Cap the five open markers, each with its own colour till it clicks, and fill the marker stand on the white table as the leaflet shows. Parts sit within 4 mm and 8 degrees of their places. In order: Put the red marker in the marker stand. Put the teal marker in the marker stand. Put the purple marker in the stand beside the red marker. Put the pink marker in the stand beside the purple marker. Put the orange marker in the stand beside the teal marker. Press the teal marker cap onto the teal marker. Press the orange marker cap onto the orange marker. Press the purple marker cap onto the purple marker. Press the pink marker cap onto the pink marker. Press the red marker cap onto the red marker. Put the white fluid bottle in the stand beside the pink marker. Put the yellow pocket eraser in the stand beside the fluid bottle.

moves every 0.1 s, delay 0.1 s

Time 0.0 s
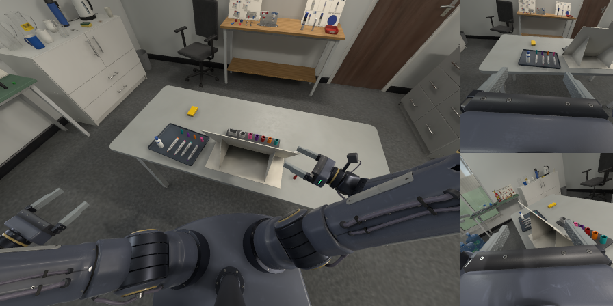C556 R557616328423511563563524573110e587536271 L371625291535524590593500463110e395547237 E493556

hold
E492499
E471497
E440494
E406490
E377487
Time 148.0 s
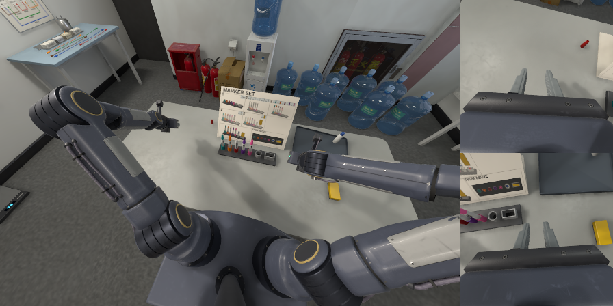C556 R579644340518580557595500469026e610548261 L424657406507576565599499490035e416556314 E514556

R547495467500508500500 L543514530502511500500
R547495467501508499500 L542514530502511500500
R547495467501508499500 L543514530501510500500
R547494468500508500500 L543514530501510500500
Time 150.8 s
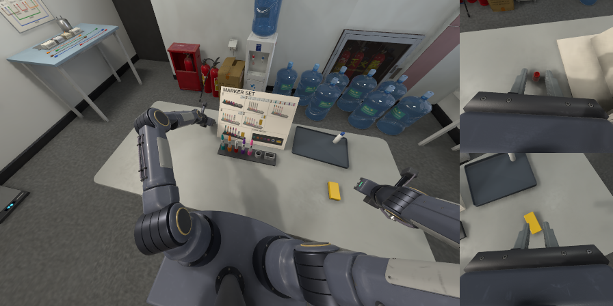C556 R629639307535579550582500443026e583531235 L470685440532573560588500453035e433595345 E514556

hold
hold
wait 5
L499499500
hold
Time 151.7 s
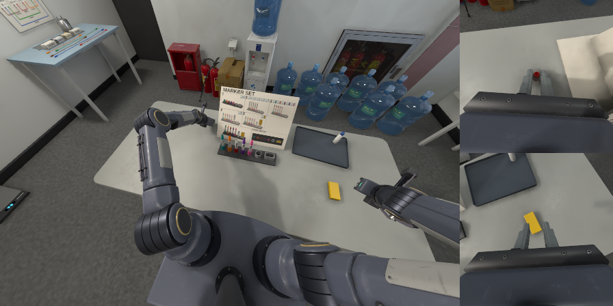C556 R629639307535579550582500443026e583531235 L470685440532573560588500453015e433595345 E514556

hold
hold
L500487499
L499473497
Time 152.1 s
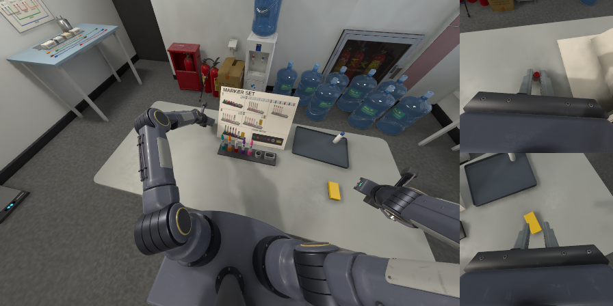C556 R629639307535579550582500443026e583531235 L470685440532573560588500453015e433595345 E514556

L498459492
L496452485
L492453475
L489459465
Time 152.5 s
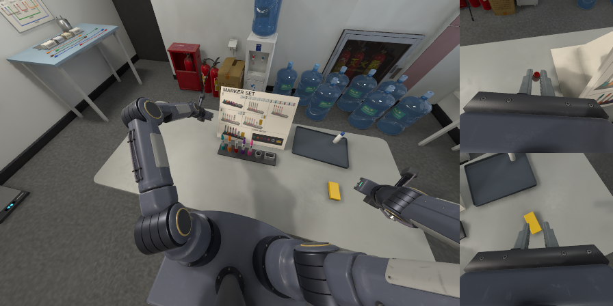C556 R629639307535579550582500443026e583531235 L469667436532573560588500453015e432582340 E514556

L487465459500499500500
L486467456
L487470454
L491471453499500500500
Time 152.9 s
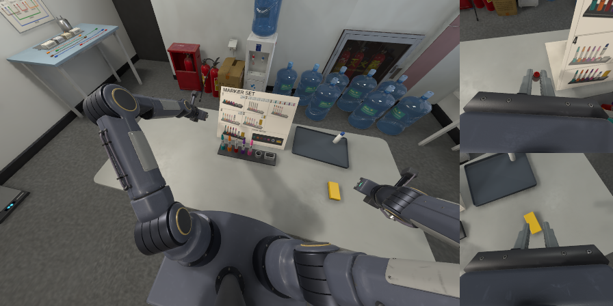C556 R629639307535579550582500443026e583531235 L463653419531573561589501454015e426563327 E514556

L498475451499499500500
L508478449
L521486452500499500500
L531494457500499500500
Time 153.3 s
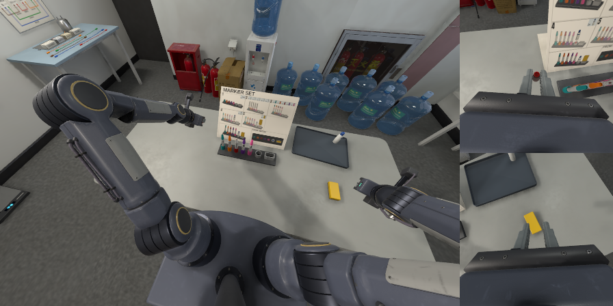C556 R629639307535579550582500443026e583531236 L464643399530573561589501455015e425548312 E514556

L541502463
L546506468
L547510472499499500500e546490504
L548512474e550493505
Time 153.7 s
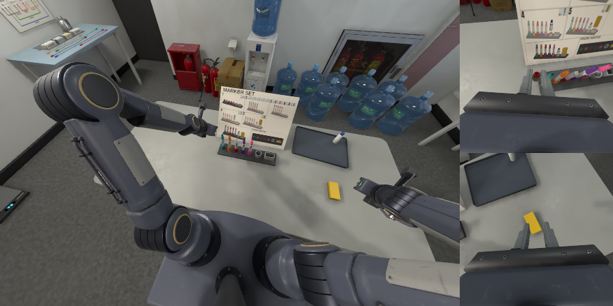C556 R629639307535579550582500443026e583531235 L482644385530573561590500456015e437540307 E514556

L547511476e549497505
L546511477e546499504
L537509481501499500500
L525506487
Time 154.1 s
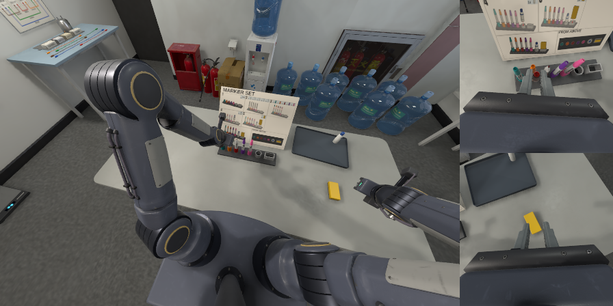C556 R629639307535579550582500443026e583531235 L501649375529574561590500457015e457538309 E514556

L513503492
hold
hold
hold
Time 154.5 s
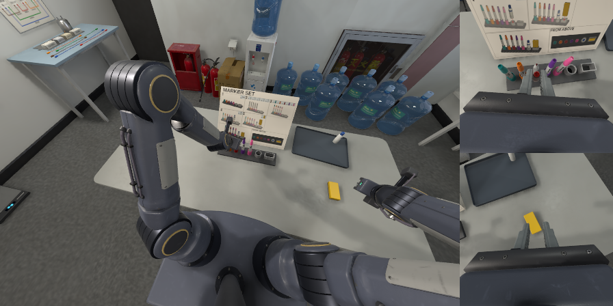C556 R629639307535579550582500443026e583531236 L506651373528573562591501458015e464539309 E514556

L504499507
L508499515
L508501517
L506502514
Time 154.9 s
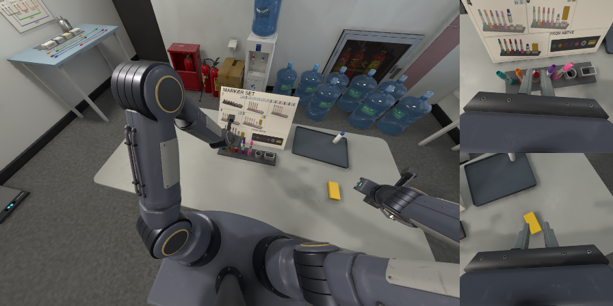C556 R629639307535579550582500443026e583531235 L508651377529573562591500458015e465539311 E514556

L504504510
L502505505
L501508501
L500510500e495509513
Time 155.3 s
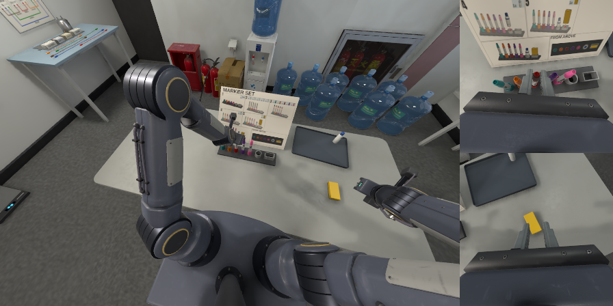C556 R629639307535579550582500443026e583531235 L510653381529573562591500458015e468542314 E514556

L499512500e494510514
L498512499e497509512
L499507499
hold
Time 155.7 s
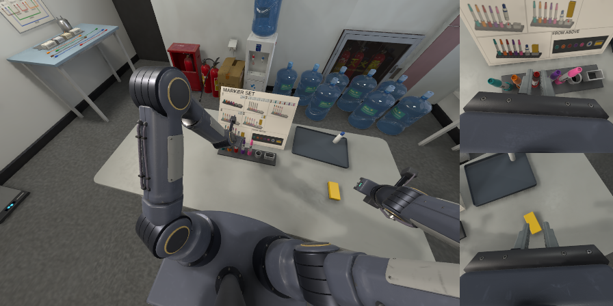C556 R629639307535579550582500443026e583531235 L510658381529573562591500458015e466545319 E514556

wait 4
L499500499
hold
hold
hold
L499502500
L499505500
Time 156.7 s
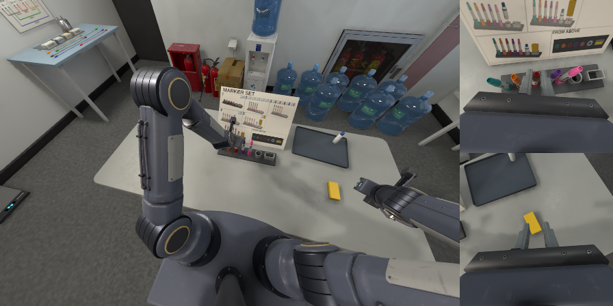C556 R629639307535579550582500443026e583531235 L510658381529573562591500458015e466546319 E514556

L499507499
L499508498
hold
L498508499
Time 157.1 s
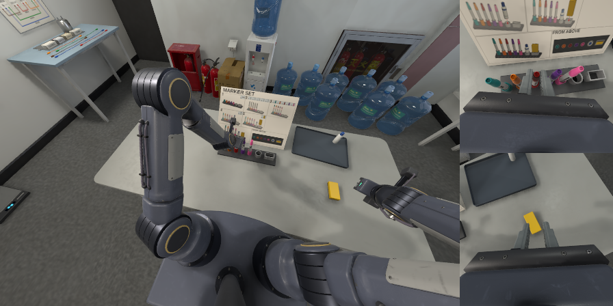C556 R629639307535579550582500443026e583531236 L510659382529572563591501458015e466547321 E514556

hold
hold
L498502498
L498496498
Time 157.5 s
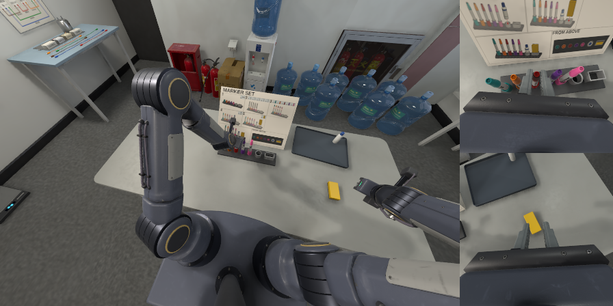C556 R629639307535579550582500443026e583531236 L510659382529572563591500458015e466547322 E514556

L499491499
L499487499
hold
L499496499
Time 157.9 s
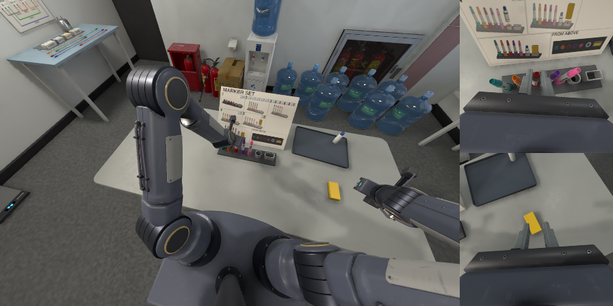C556 R629639307535579550582500443026e583531235 L510656381529573562591500458015e466545318 E514556

hold
hold
L499504499
L499509499
L499509500
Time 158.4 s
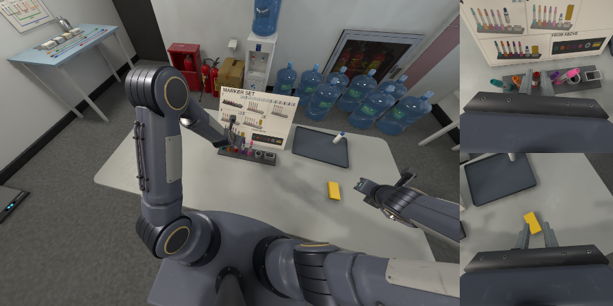C556 R629639307535579550582500443026e583531235 L510656381529573562591500458015e466545318 E514556

L499506500500500500511
L499503499
hold
hold
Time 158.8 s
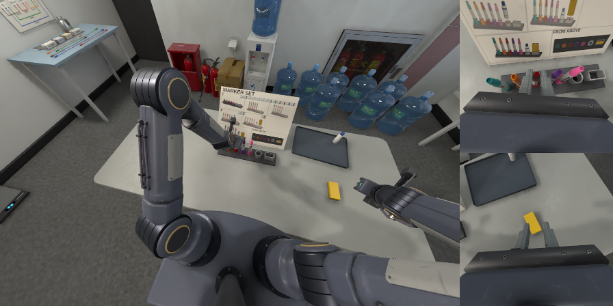C556 R629639307535579550582500443026e583531235 L510659381529573562591500458015e466547320 E514556

hold
hold
R503503510501500500527 L497490494
R507507524502501499500 L492480489
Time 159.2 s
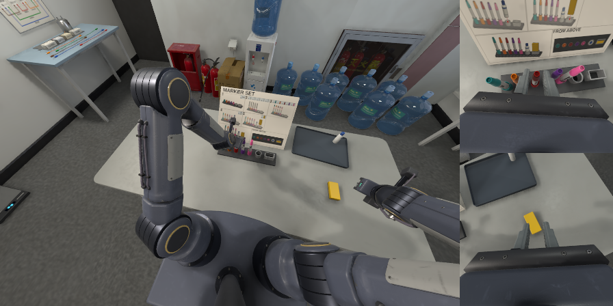C556 R629639307535579550582500443026e583531235 L510659381529573562591500458026e466547320 E514556

R512511537503502498500 L480475486499497500500
R515512545503502497500 L467477486499495500500
R516514550503502497500 L456483488499492500500
R516515552504502496500 L448491490499490500500e475488479
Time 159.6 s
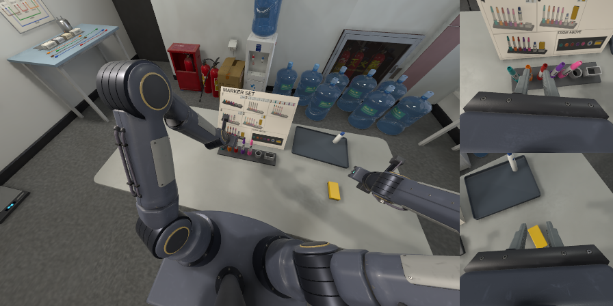C556 R635644324538576552581500441044e601540239 L500649375526573563592500462026e459539311 E514556

R517515552504503496500 L446494492498490500500e476491481
R517514551504503497500 L445494492498490500500
R516514550504502497500 L446494492499490500500
R516515551504502496500 L445494491499490501500
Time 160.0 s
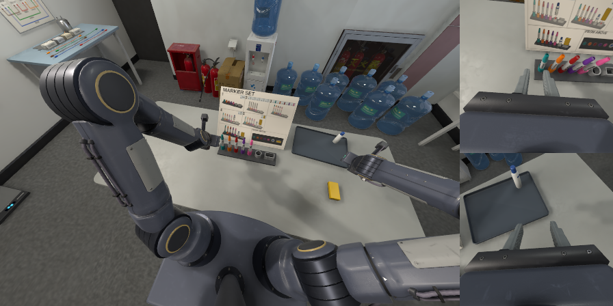C556 R642651346543572554578500438053e620556252 L477646372517575564597499476026e448535302 E514556

R517515551503502496500 L446494491499490501500
R518515552503502497500 L445494491498490500500
R517515552504503497500 L445494491498490500500
R517515551504503496500 L445494491499490501500
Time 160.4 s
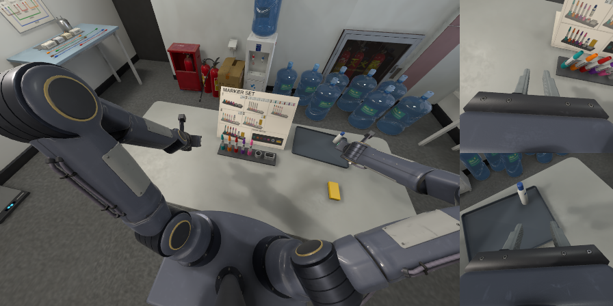C556 R649658368548567556576500435053e626571268 L455644368507576564600499490026e438533292 E514556

R516514549504502496500 L446494491499490501500
R516513546504502497500 L446494491499490500500
R513510538503501498500 L446494491499490500500
R509506528502501498500 L448495491498490500500
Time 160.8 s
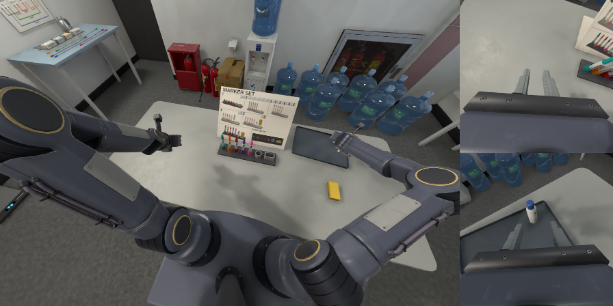C556 R656664388553562558574500432053e625587284 L432641364498577564600499505026e432532282 E514556

R505502514 L455496493499492500500
R502500504501500499500 L463497494499493500500
L467497493499494500500
R500499499 L472497494500495500500
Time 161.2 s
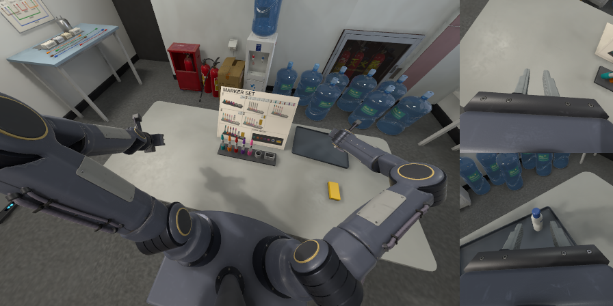C556 R658666393554561558573500432053e623593290 L415639361490579561599500516026e429532277 E514556

L473497495500495500500
L481499496500497500500
L491499498
hold
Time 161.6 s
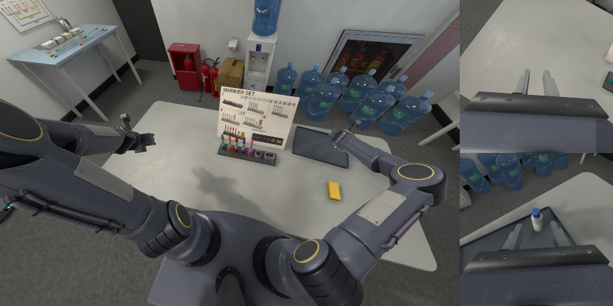C556 R658666394554561558573500432053e623593290 L406638360486579560598500522026e428532276 E514556

hold
hold
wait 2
R499498499 L500501497
hold
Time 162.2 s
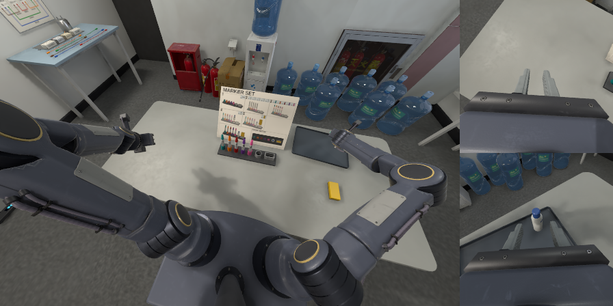C556 R658666393554561558573500432053e623593290 L406638360486579560598500522026e428532276 E514556

hold
L499500499
hold
R501501501
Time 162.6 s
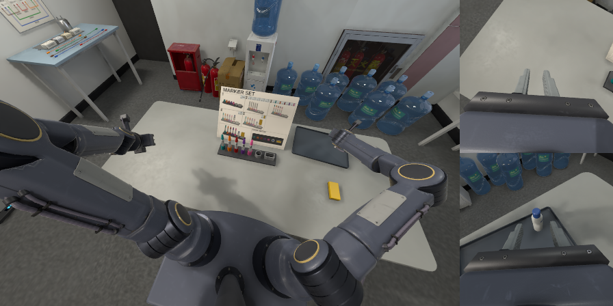C556 R657666393554561558573500432053e623592290 L406639359486579560598500522026e428532275 E514556

R506507505
R510514510 L499500499
R513519514
R514519515
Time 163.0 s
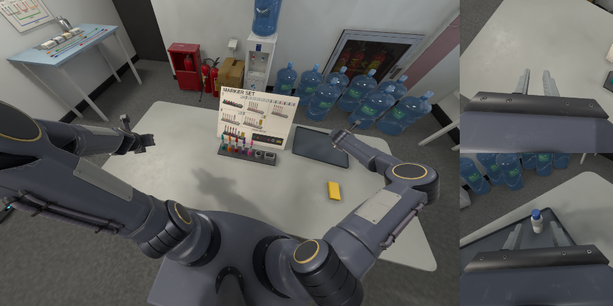C556 R660669396554561558573500432053e622596293 L406639359486579560598500522026e428532276 E514556

R513517513
R511514510
R506507505
R502501502
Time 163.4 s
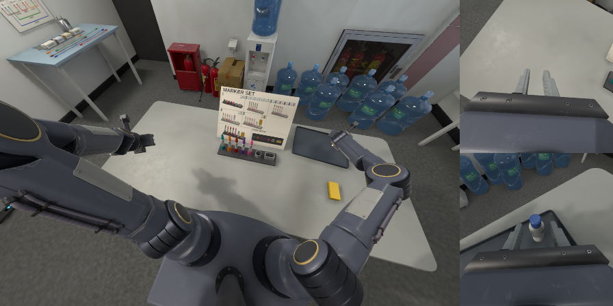C556 R665677402554561558573500432053e619607298 L406639359486579560598500522026e427532275 E514556

hold
R499499499500500500460
R499499499500500500460
R500499499500500500460
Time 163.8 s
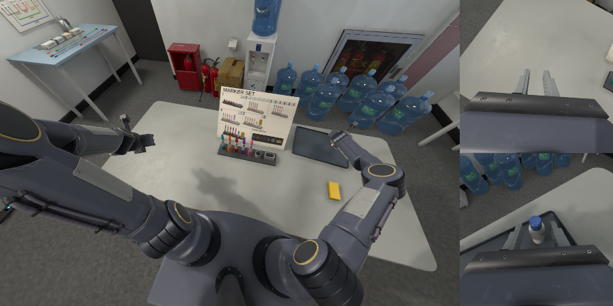C556 R666677402554561558573500432053e619608299 L406639359486579560598500522026e427532275 E514556

hold
R500499499500500500460
R499499499500500500463
hold
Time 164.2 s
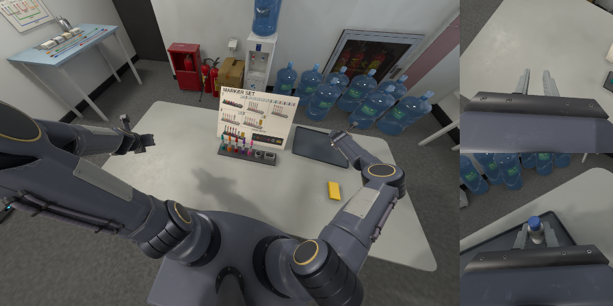C556 R666677402554561558573500432026e619608299 L406639359487579560598500522026e427532275 E514556

hold
R500499499
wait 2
R500497499
R500487499
R498474498
R489461495500498500500
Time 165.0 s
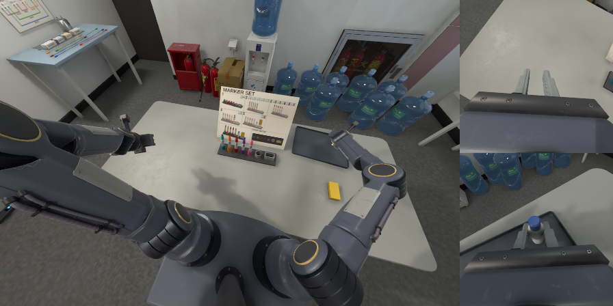C556 R666675402554561558573500432026e619607298 L406639359486579560598500522026e427532275 E514556

R478457491500496500500
R465466485500494500500
R455480480500492500500
R449489478500491500500
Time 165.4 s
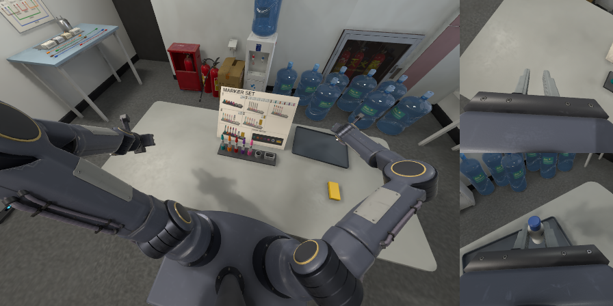C556 R657660399551561561577500436026e621592292 L406639359487579560598500522026e427532275 E514556

R446493477500491501500
R447495477500491501500
R445495477500491500500
R445495478500491500500
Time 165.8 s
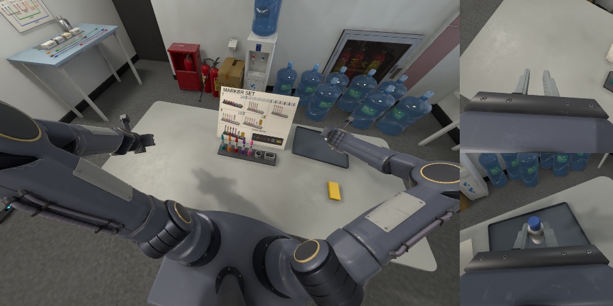C556 R636656390543560567584500446026e623581284 L406639359487579560598500522026e427532276 E514556

R445496478499491500500
R446498480499490501500
R444499481500490501500
R444501483500490500500e499501503
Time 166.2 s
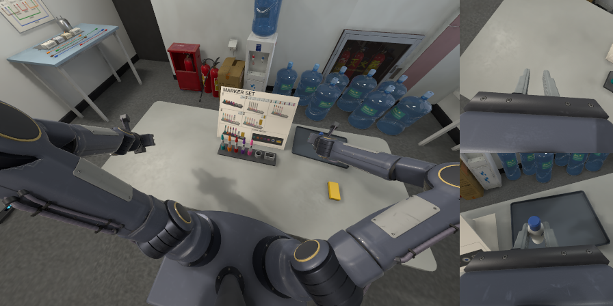C556 R613655381533561572591500458026e623575280 L406639359487579560598500522026e427532276 E514556

R443502484500490500500
R444504487500491500500
R443506488500491500500
R442507490500491500500
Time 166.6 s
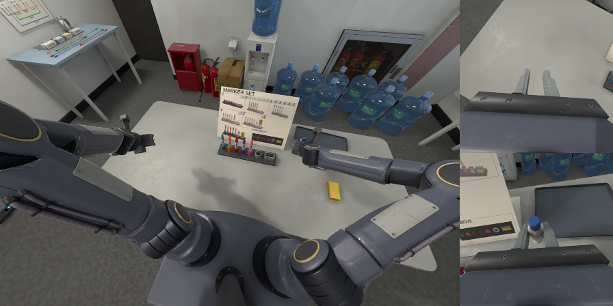C556 R590656374523561576596500471026e621576283 L406639359487579560598500522026e427532276 E514556

R443508491500491501500
R442509492500490501500
R443510493500490500500
R444510493500491500500
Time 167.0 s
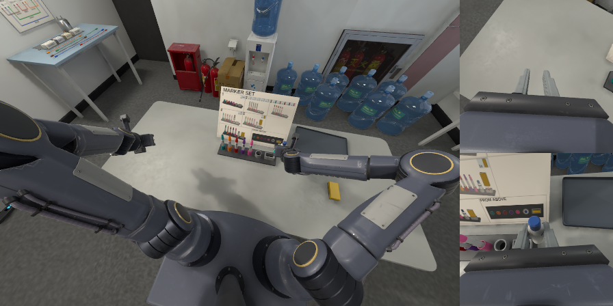C556 R566659370512561578599500484026e617581293 L406639359487579560598500522026e428532276 E514556

R447510493500491500500
R457508494500493500500
R470505496500495500500
R484502497
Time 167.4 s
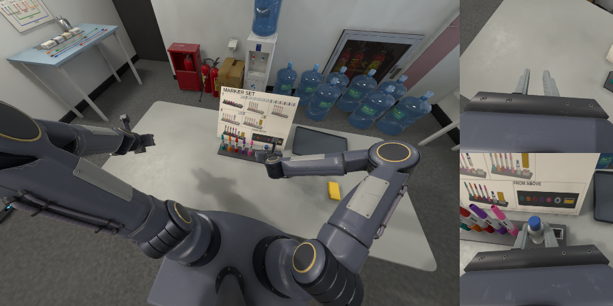C556 R545664367503561579600500496026e608587305 L406639359487579560598500522026e428532276 E514556

hold
hold
hold
hold
hold
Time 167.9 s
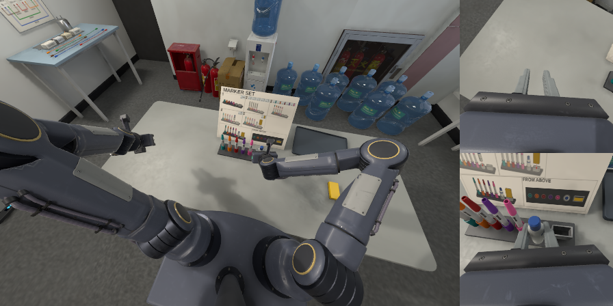C556 R541664367501561579600500498026e606588307 L406639359487579560598500522026e428532276 E514556

R501500499
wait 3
R501500507
R501501515
R501502517
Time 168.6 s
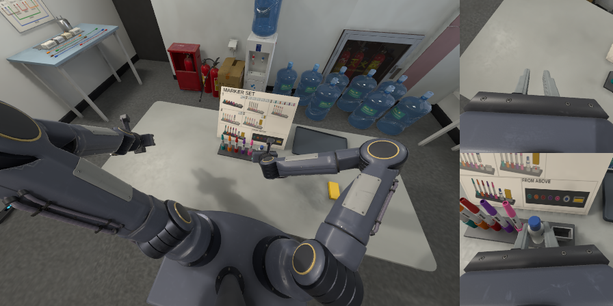C556 R541665369502561579600500498026e606588307 L406639359487579560598500522026e428532276 E514556

R501502514
R501503510
R500504505
R500505501
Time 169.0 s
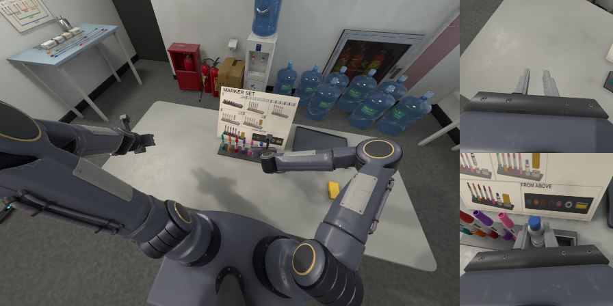C556 R541666375502561579600500498026e604590308 L406639359487579560598500522026e428532276 E514556

R500506499
R500508499
R500507499
R501504499
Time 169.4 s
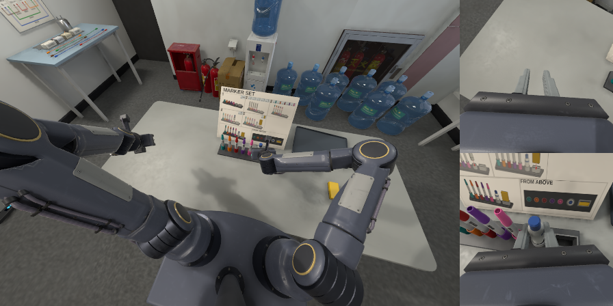C556 R541669375501561579600500498026e604592309 L406639359487579560598500522026e428532276 E514556

hold
R500500499
hold
hold
R500502499
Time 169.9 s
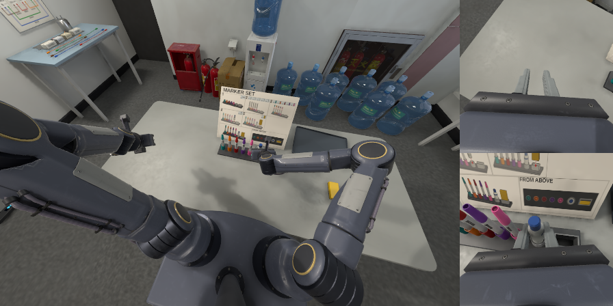C556 R541670375501561579600500498026e604593310 L406639359487579560598500522026e428532276 E514556

R500506499
R500508499
R500508499
R500507498
